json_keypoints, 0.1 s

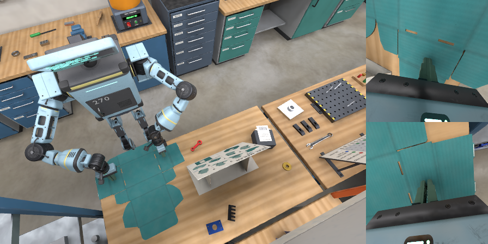R 471 -170 17, 25 2 -97, 2 -100 -1, 5. L 454 174 19, 37 1 -93, -93 -2 -38, 0. Base. Camera 885 180 1151, -47 16 -87, 39 92 -4
{"right": {"points": [441.1, -171.7, 133.4, 471.0, -157.4, 17.4, 471.6, -182.2, 17.1]}, "left": {"points": [409.3, 173.0, 129.9, 445.1, 174.0, 14.9, 463.6, 174.5, 22.4]}, "base": [0.0, 0.0, 0.000]}

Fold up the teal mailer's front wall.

{"right": {"points": [444.2, -165.8, 145.4, 473.9, -145.3, 29.5, 474.7, -182.3, 29.0]}, "left": {"points": [382.0, 163.1, 143.6, 422.7, 164.1, 30.3, 440.9, 164.5, 38.6]}, "base": [0.1, 0.0, 0.000]}
